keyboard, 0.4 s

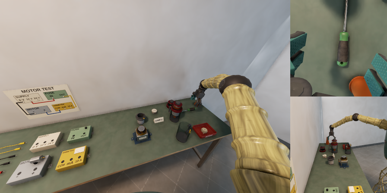R 532 640 833, -16 99 1, 2 -1 100, 107. Base. Camera 1618, 0 56 83, 100 0 0

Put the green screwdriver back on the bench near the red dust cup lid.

> a5 r33 s11 e6 j5 z5
